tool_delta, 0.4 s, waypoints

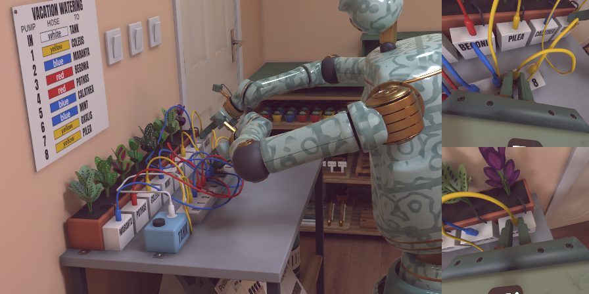R -86 557 1992, -73 65 23, 30 0 95, 12. L -44 582 1735, -52 64 56, 73 -1 68, 12. Base. Camera 632, -2 29 96, 100 6 0

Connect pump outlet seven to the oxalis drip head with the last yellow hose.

R498500504500498500488 L499499503500497500488 B500500500
